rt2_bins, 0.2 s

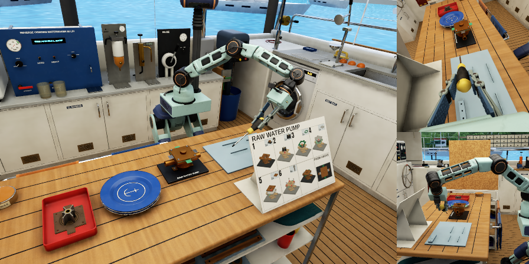R 584 135 183, 2 -68 -74, -100 -3 0, 32. Base. Camera 1389 -648 745, -75 43 -50, 47 88 5

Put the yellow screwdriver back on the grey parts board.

0 123 153 95 89 128 144 254 128 128 128
